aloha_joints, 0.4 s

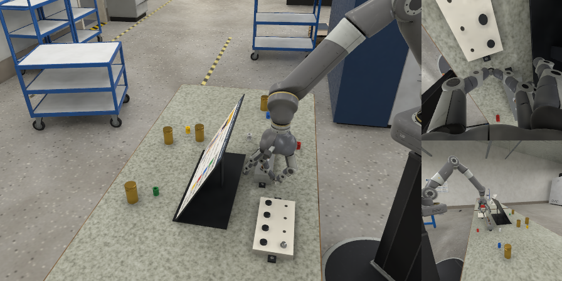R joints 10 34 -12 107 -1 46 21, 557 -180 107, 0 0 -100, 47 -88 0, 7, tips 0 -18 175, 30 95 176, 0 12 178, -30 94 176. Torso joints 857. Base. Camera 1185 576 854, -39 -75 -54, -88 47 -2
[0.181, 0.599, -0.206, 1.866, -0.025, 0.805, 0.372, 0.04, 0.000, -0.018, 0.175, 0.030, 0.095, 0.176, 0.000, 0.012, 0.178, -0.030, 0.094, 0.176, 0.857, 0.000, 0.000, 0.000]

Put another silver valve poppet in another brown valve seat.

[0.342, 0.577, -0.221, 1.864, -0.038, 0.837, 0.194, 0.00, 0.000, -0.010, 0.173, 0.030, 0.094, 0.177, 0.000, 0.001, 0.173, -0.030, 0.095, 0.176, 0.857, 0.000, 0.000, 0.000]
